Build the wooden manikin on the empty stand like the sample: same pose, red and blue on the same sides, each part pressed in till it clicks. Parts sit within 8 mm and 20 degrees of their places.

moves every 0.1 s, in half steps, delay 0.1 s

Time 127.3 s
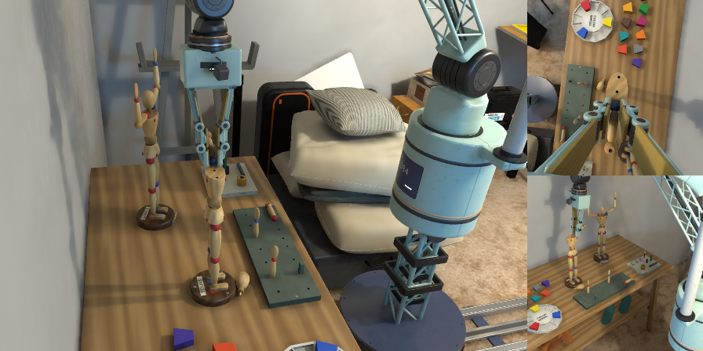C530 R479628488504599489404501474017e560475541

hold
R501516499
R501508499
R501502499
R501496501
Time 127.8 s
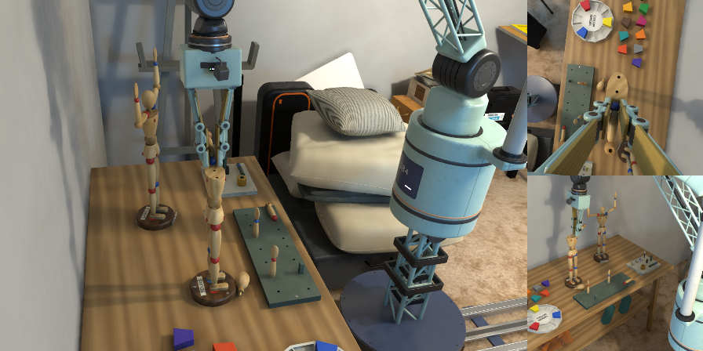C530 R479628488504599489404501474017e561475541

R501496501
hold
hold
R500496500500500497516
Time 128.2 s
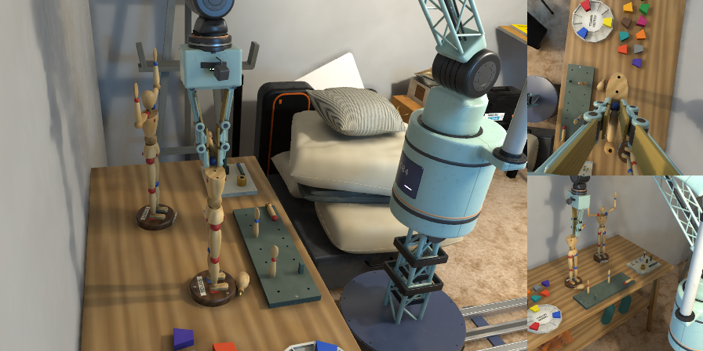C530 R479628488504599489404501474017e561475541

hold
hold
R501496501
hold
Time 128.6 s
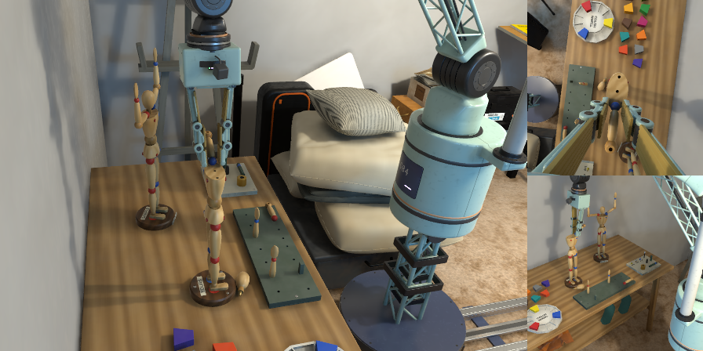C530 R479627488505599489404502474034e560475541

hold
hold
hold
R499480501
R498456504500500503500
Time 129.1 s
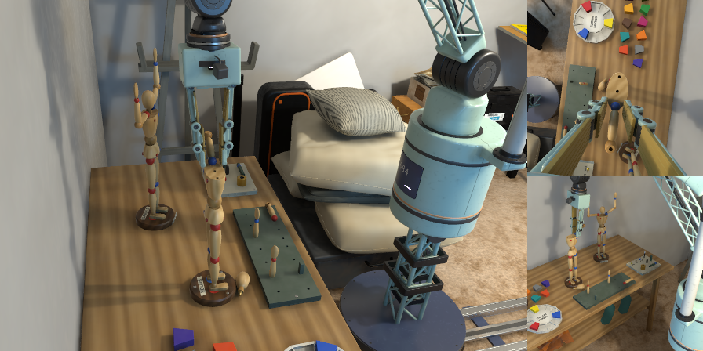C530 R479627488505599489404502474034e560475541

R501434507501500507500
R504426513505500512500
R512438527513500520500
R521458543519500529500
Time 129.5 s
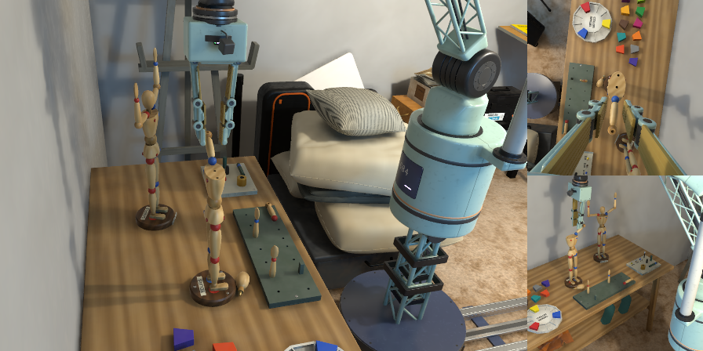C530 R479613490498600491404496474034e568469544

R534486558520498531500
R542512573521496529500
R546536580520494525500
R549550577518492519500
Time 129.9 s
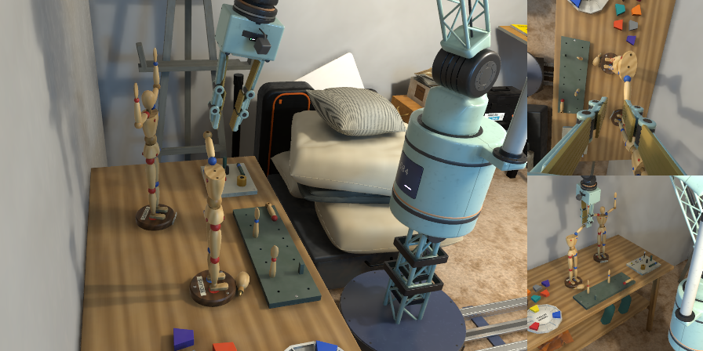C530 R487612504476597504407479470034e585458548

R548562576514492512500
R547570571511494506500
R544574566507494502500
R543576564504494499500
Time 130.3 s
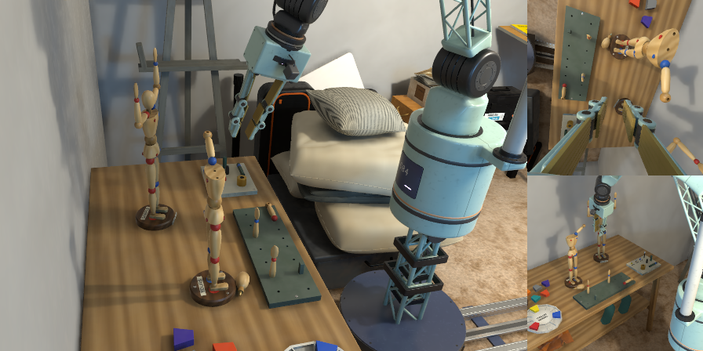C530 R497625520467594509411473463034e589455551

R540580561502496496500
R540584558500498492500
R537586555499500490500
R536586554496500487500
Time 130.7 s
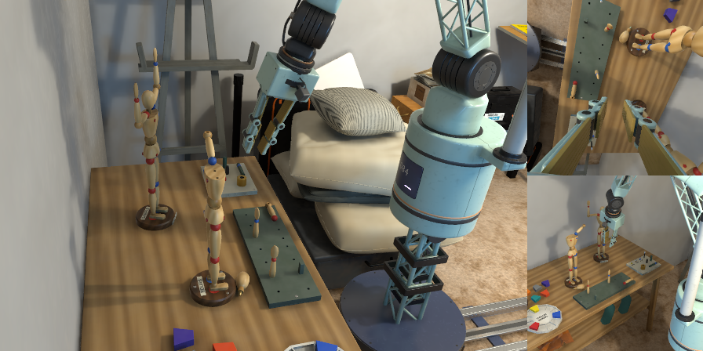C530 R505643533469595508412475460034e582458552

R536590551495500486500
R535592550494502484500
R535592547491504484500
R532592547489506483500
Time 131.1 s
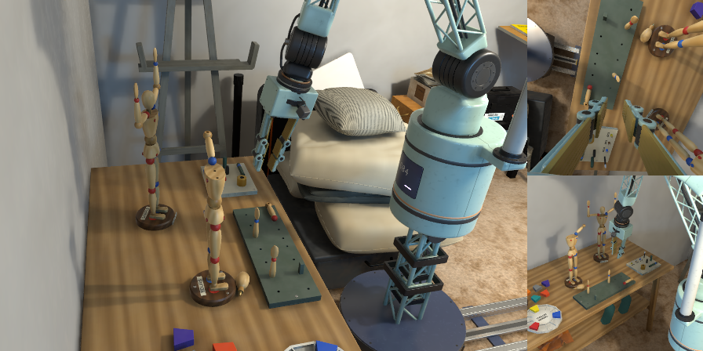C530 R513662543479598504409482462034e567466554

R532596544489508483500
R532600538488508481500
R530598535487508480500
R526592531485508481500
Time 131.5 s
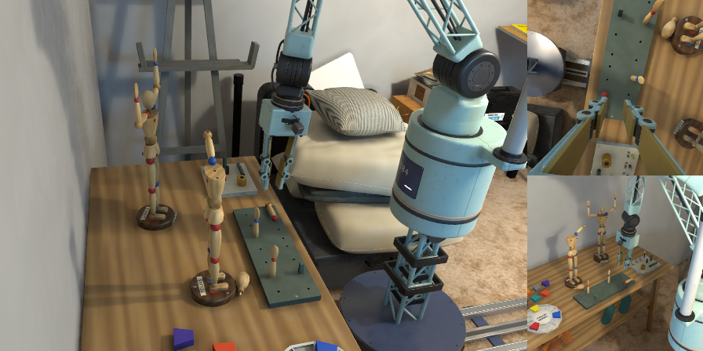C530 R519683552493600496406492468034e547480560

R519574521487506482500
R512554510491504487500
R506528503496502493500
hold
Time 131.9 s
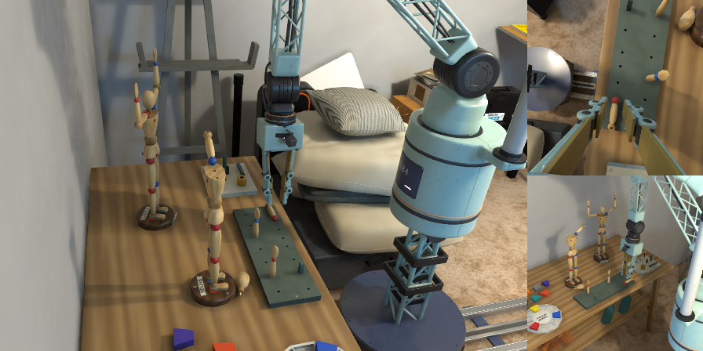C530 R523698556504599488404500472034e530495568

R500498500
hold
hold
hold
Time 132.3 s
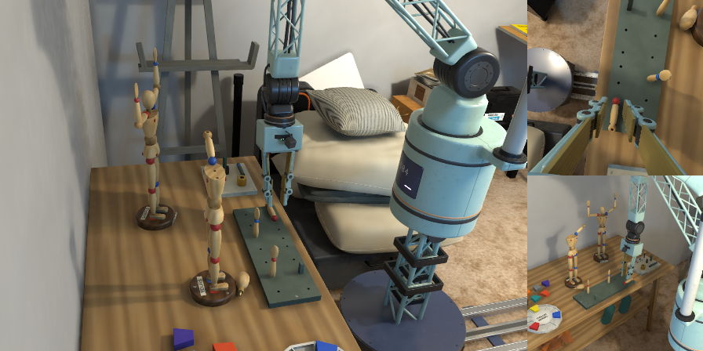C530 R523698556504599488404500472034e529497568

R499516499500500500503
R497534497500500500503
R496548496500500500503
R499548496
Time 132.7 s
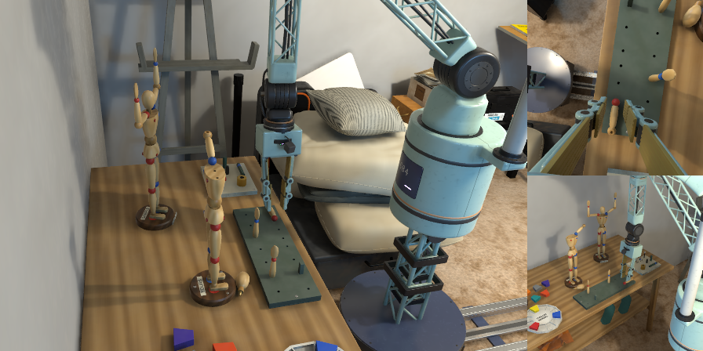C530 R522703556504599488404501472037e527500568

R499542496
R497534497
R499518499
hold
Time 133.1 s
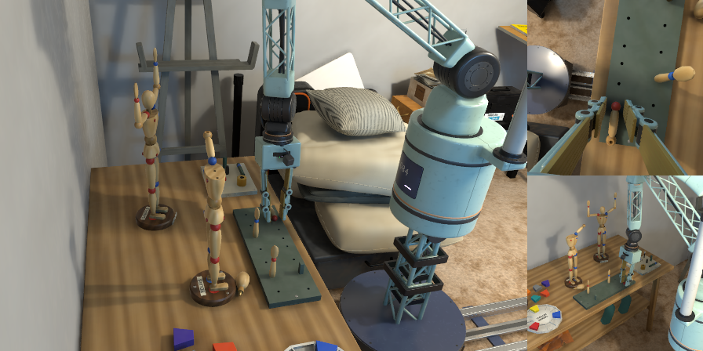C530 R523712555504599488404501472037e520510566

hold
R499500499
hold
hold
R500500500500500500463
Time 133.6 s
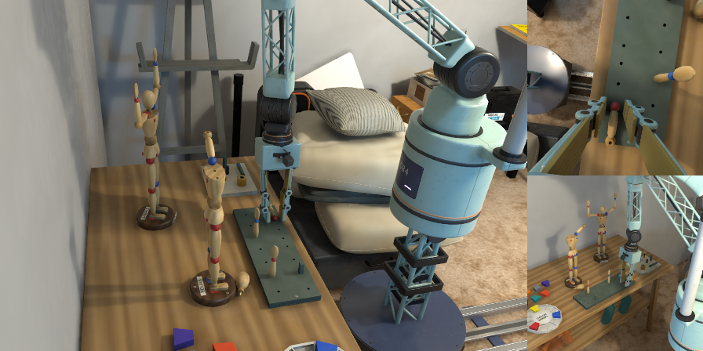C530 R522712555504599488404500472037e520510566

hold
hold
hold
hold
hold
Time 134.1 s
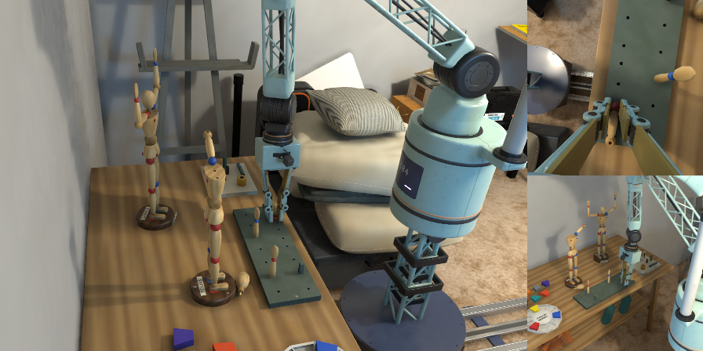C530 R522712555504599488404500472018e520510566

hold
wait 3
R500484500
R500466500500502500500
R501450499501508501500
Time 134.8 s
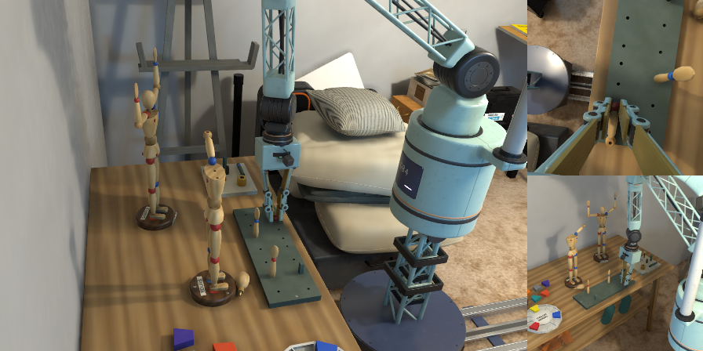C530 R522711555504599488404500472018e521509566

R497444494506516503500
R495438488510524505500
R494432481511530506500
R490428474512534508500
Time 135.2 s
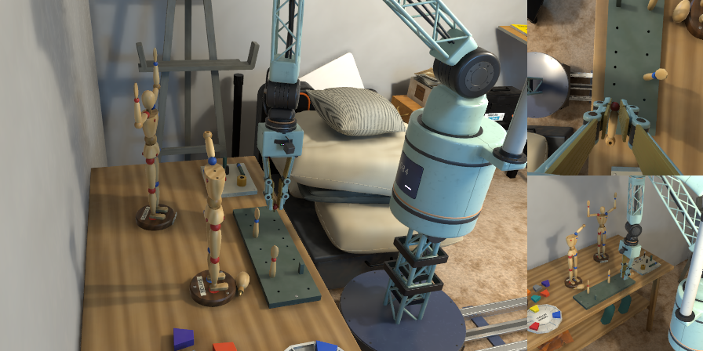C530 R521699554500600491401498483018e530497564

R484430468511534509500
R486436464508534509500
R482436462507534510500
R479438460505534512500
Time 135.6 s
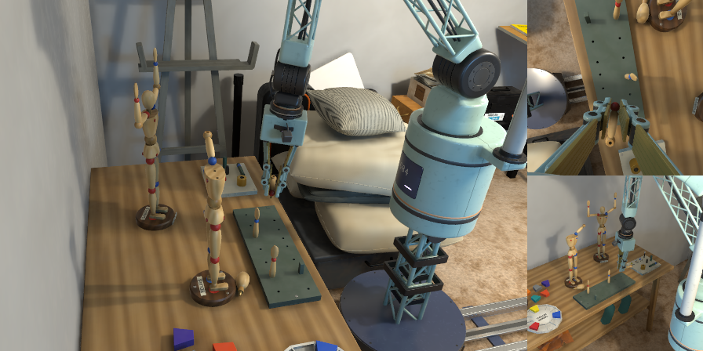C530 R519683547492600499401492509018e546483555

R487446463505534509500
R472440458502534511500
R479446460501536513500
R482448460500534511500
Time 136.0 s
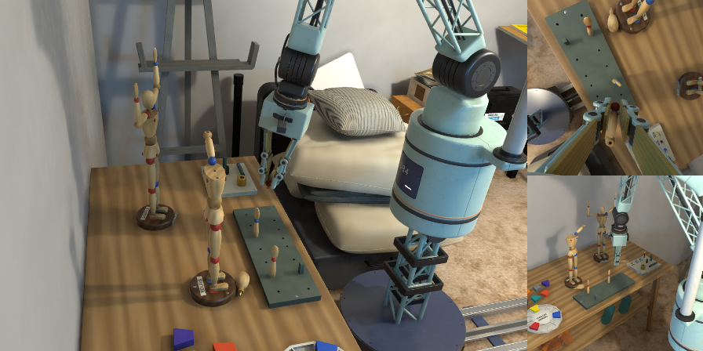C530 R514670539485599505408484535018e559474548

R478450458498534513500
R480452461498534510500
R480454458497534508500
R482454460495536510500
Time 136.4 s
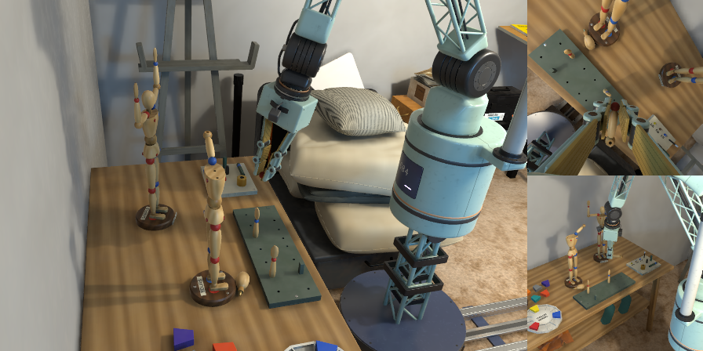C530 R510659530478597510421477557018e569468544

R479456460494536511500
R480458461493534510500
R480460461494534508500
R483462461494534508500
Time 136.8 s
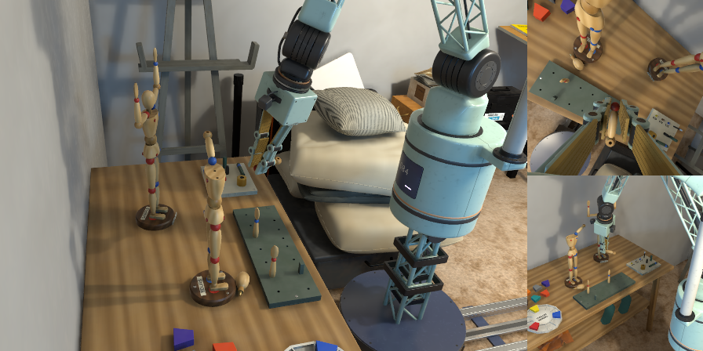C530 R506649521475596512442475577018e576465541

R482462460493534510500
R480462461491534508500
R480464461490534507500
R480466461491534505500
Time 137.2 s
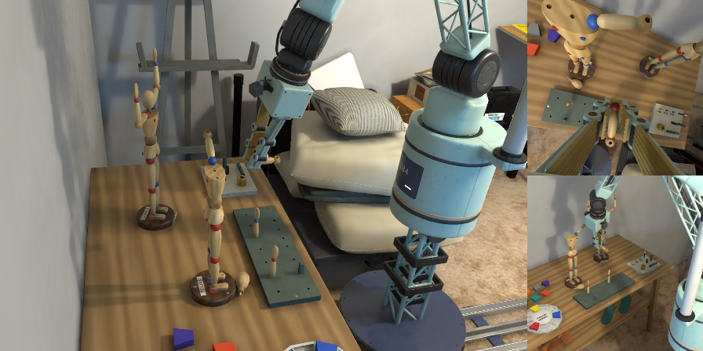C530 R502640512473595514466477591018e581463539

R482466462491534505500
R483468464490534507500
R483470464490534507500
R482470462490534507500
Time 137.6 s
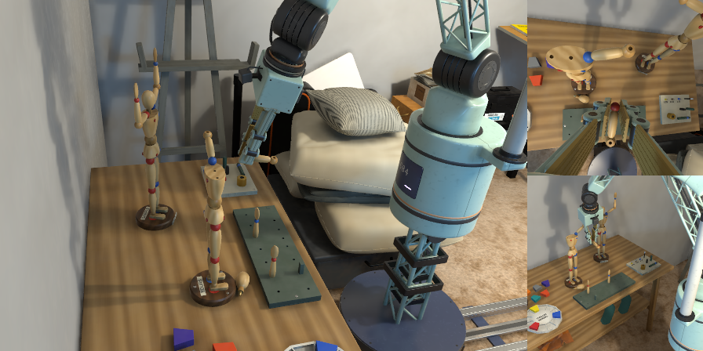C530 R499633504473595515492482598018e583463537

R483472464490534504500
R483472464490536504500
R483474464490534504500
R483476464490534504500
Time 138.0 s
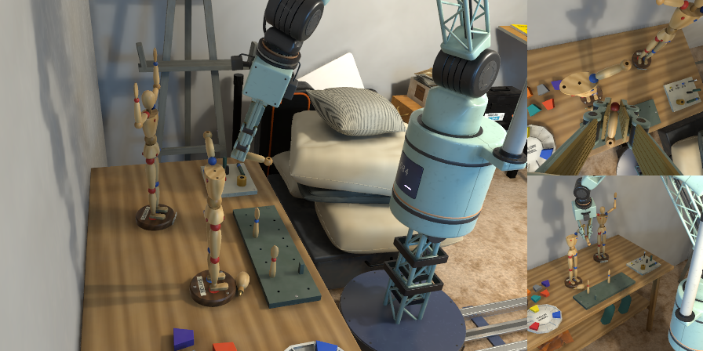C530 R495626496474595515520490598018e583463535

R483478467490534501500
R483478467490534501500
R483480467490534501500
R486482467490536501500
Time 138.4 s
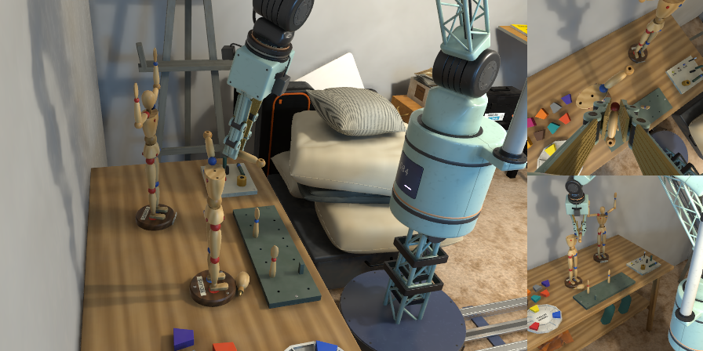C530 R491621488477596515545496589018e582465532

R484484468489536500500
R486486470489534500500
R487488471490534498500
R487492471490534498500
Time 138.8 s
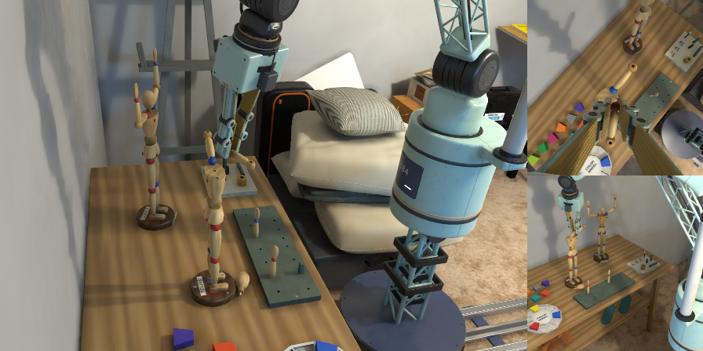C530 R488617481481597514567502574018e579467530

R487494474492534497500
R488498475493536495500
R488504475493536495500
R490512480495534494500
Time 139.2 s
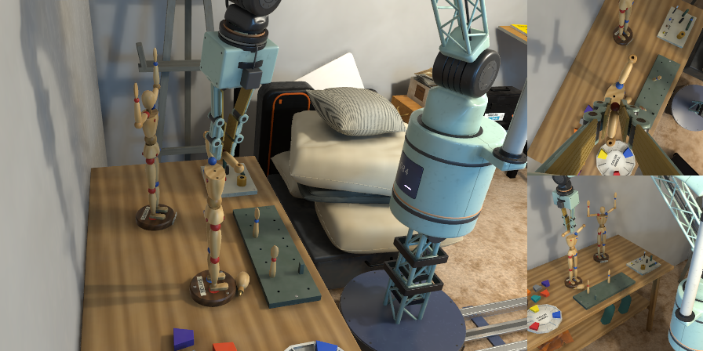C530 R486616476488598513585504553018e575471527

R493516487495530494500
R498518491497524494500
R499514496499518496500
R500512497499510499500
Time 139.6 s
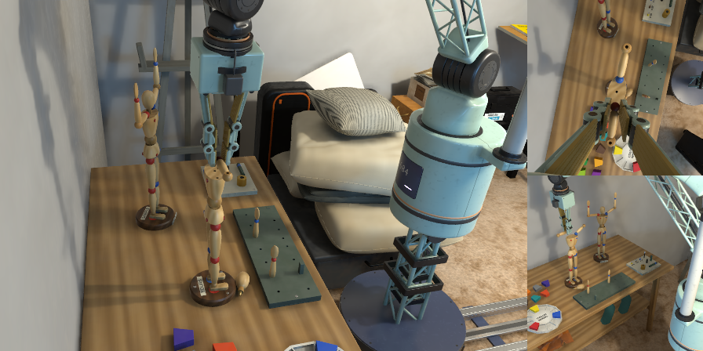C530 R484619472495599512595501532018e569476524

R500504500499504499500
hold
hold
R499512499
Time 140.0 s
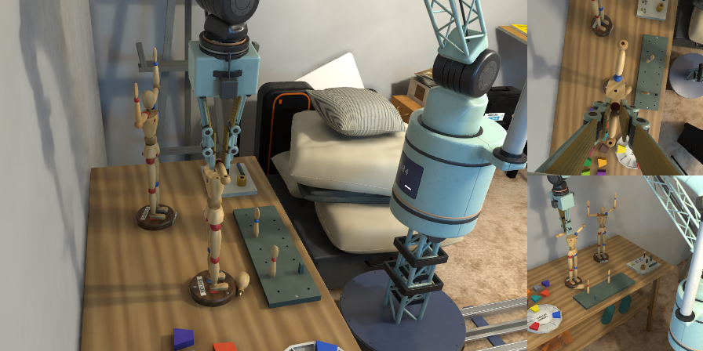C530 R484620472497599512596500527018e568478524

R496524498
R496526498
R500518500
R500514500500500503500
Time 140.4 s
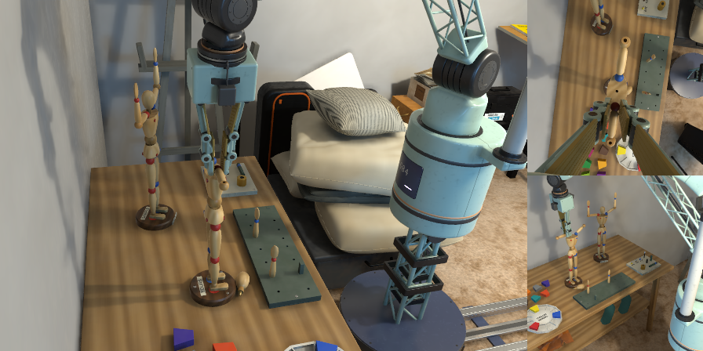C530 R483624472497599512596499527018e566479523

R500516500
R500518500
R500518500
R500522500
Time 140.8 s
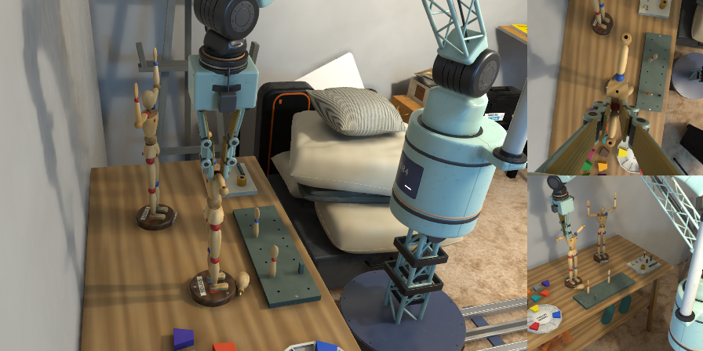C530 R483627472496599512596501527018e566480522

R501522501
R501520501
hold
hold
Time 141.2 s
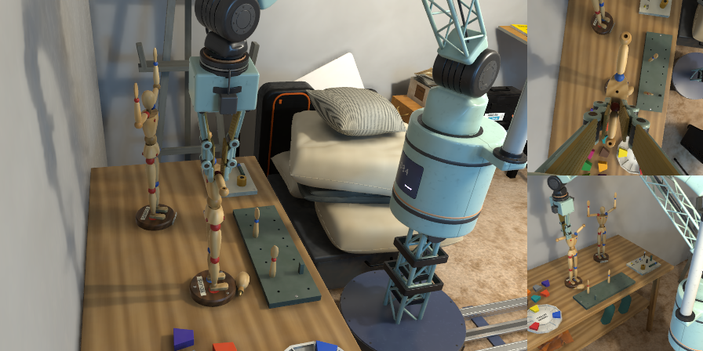C530 R484628472496599512596501527018e566480522

R499510501
R500504500
R500500500
R500496500
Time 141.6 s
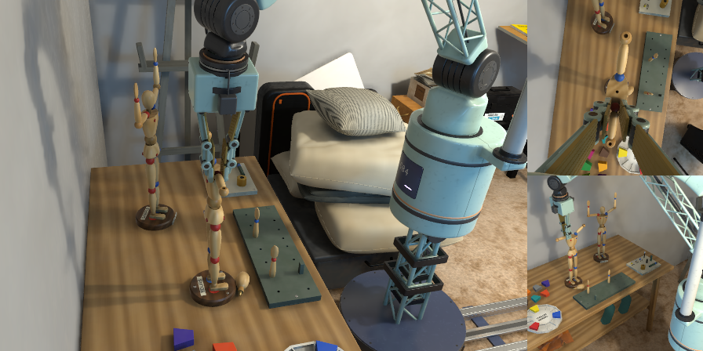C530 R484628472496599512596501527017e566480522

R500494500
hold
hold
R499496499500500500516
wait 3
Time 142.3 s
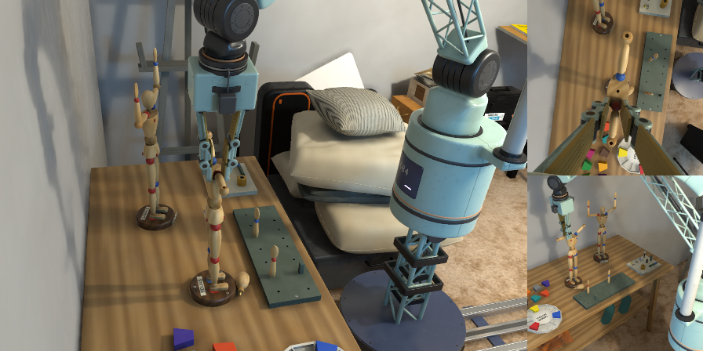C530 R483627471496599512596501527031e566480522

hold
hold
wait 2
R501480499
R503460497500498500500
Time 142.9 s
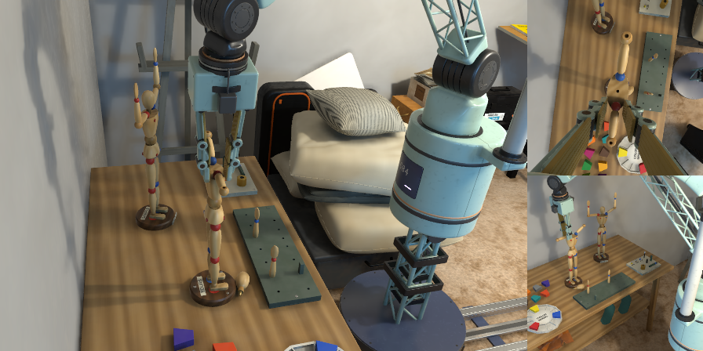C530 R483627471496599512596500527034e566480522

R506448497496490504500
R506450500493480507500
R513456505490472509500
R515468505490468509500
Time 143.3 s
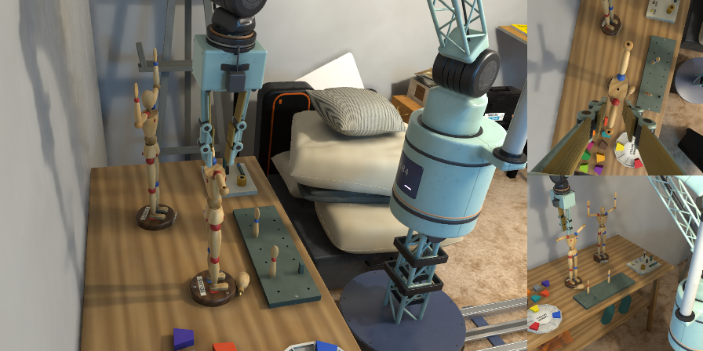C530 R484616471491599507593505537034e571474526

R519480509493468510500
R521486511493468510500
R522492512495466510500
R523498514495466510500
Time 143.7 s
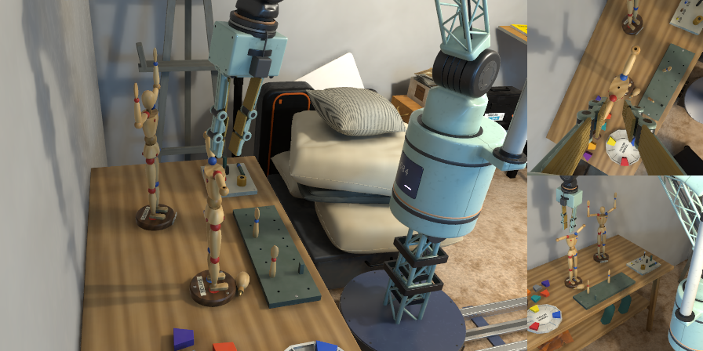C530 R489612473483598498580515558034e581465534

R525508512497466508500
R528512515498466510500
R528518515500466508500
R529522517500468508500
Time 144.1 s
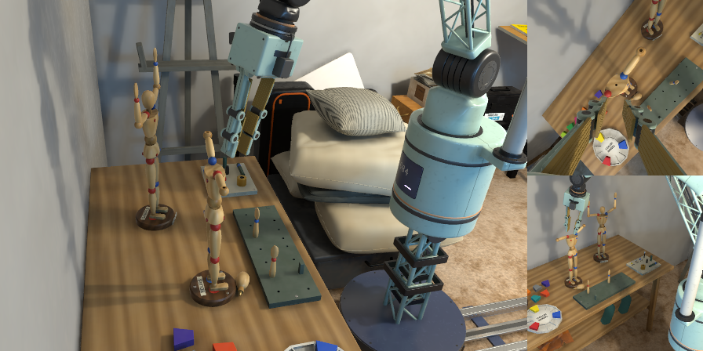C530 R494614476476597491560522577034e587459539

R528530518500468508500
R530538518502466509500
R530542518504466507500
R530546518504466507500
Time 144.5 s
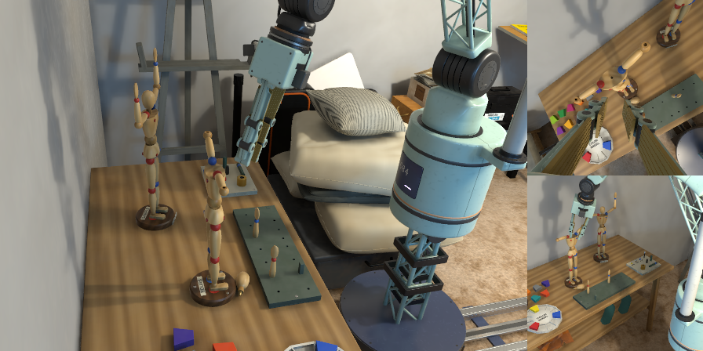C530 R501621480472595485537525589034e590457542

R530554518504466507500
R530562518507466507500
R530566518507468507500
R529572517505468506500
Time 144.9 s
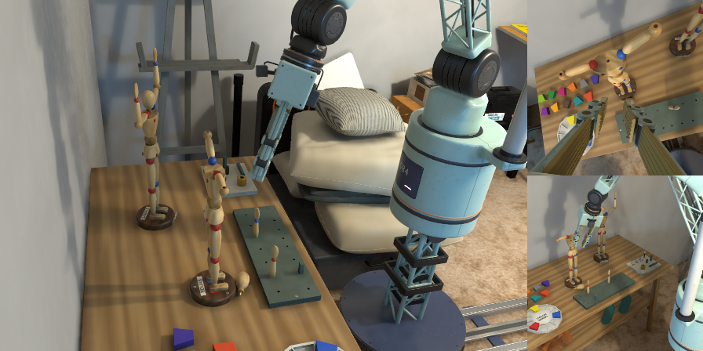C530 R507634484470594481511523597034e588458541

R529574517507468505500
R526574517508470506500
R528578515508470506500
R529586517508468506500
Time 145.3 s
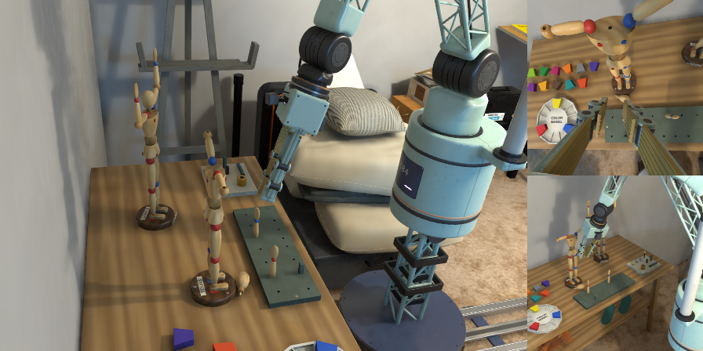C530 R513650488471593479487518597034e581464537

R529594514510466505500
R528598512510466505500
R525600515508466506500
R523598514508468506500
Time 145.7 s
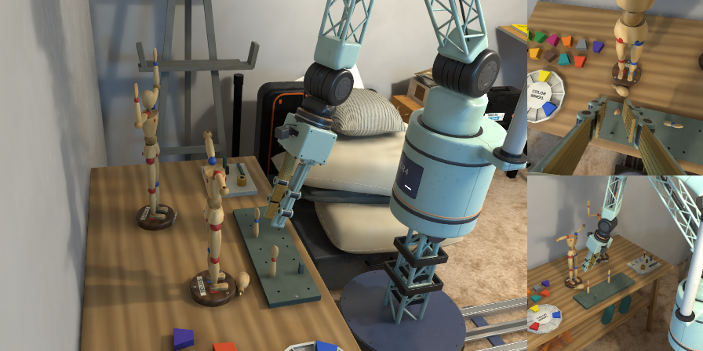C530 R519671491472593477461510592034e568475528

R519594512507468507500
R515588508507470507500
R510570505505474509500
R503550500504480507500
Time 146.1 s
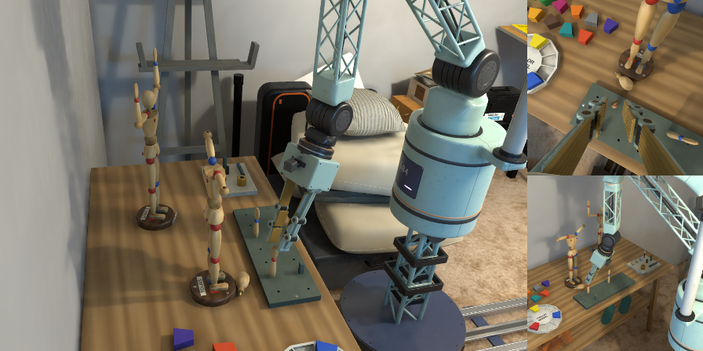C530 R523691493472593476440503580034e554492519

R500526500501490504500
R500510500501496501500
hold
hold
